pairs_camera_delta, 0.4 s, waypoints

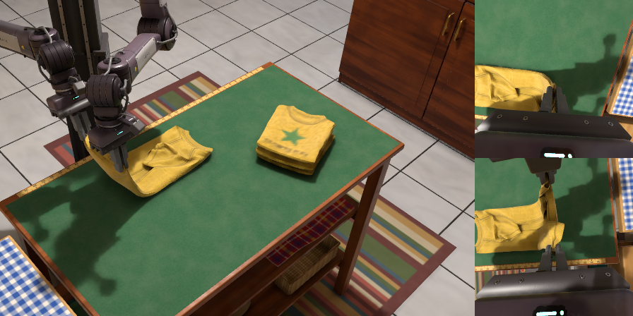R -383 -59 1433, 20 86 47, -72 46 -53, 7. L -278 17 1360, 5 78 62, -66 49 -57, 6. Base. Camera 1121, 6 -72 -69

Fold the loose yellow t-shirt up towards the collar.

R: position x=-2 y=+1 z=-2 rotation rx=+0.4 ry=-0.2 rz=+0.2 grip=+1 | L: position x=-2 y=+1 z=-2 rotation rx=+0.4 ry=-0.2 rz=+0.2 grip=+1 | base forward=-12 left=+15 turn_left=+0.0
